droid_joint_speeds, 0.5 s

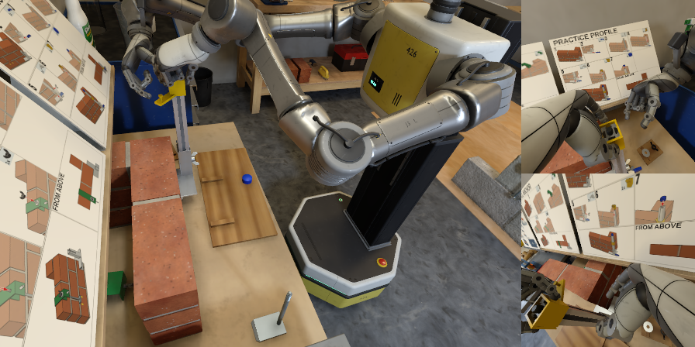R joints 70 35 -27 55 93 -88 36, 777 -148 307, -51 66 -56, 85 30 -43, 28, tips 14 20 134, 17 82 135, 7 47 81, -11 43 72. L joints 74 25 -45 95 46 -86 80, 728 -66 366, 1 -40 -92, -100 -2 0, 20, tips 14 -25 134, 16 -74 135, 7 -48 68, -11 -47 60. Torso joints 665. Base. Camera 774 637 732, -28 -66 -70, -95 31 9

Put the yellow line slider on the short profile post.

[0.00, 0.00, 0.00, 0.00, 0.00, 0.00, 0.00, 0.73, 0.000, 0.000, 0.000, 0.000, 0.000, 0.000, 0.000, 0.000, 0.000, 0.000, 0.000, 0.000, -0.41, -0.02, 0.02, 0.10, -0.24, 0.38, 0.05, 0.96, 0.000, 0.000, 0.000, 0.000, 0.000, 0.000, 0.000, 0.000, 0.000, 0.000, 0.000, 0.000, 0.000, 0.000, 0.000, 0.000]
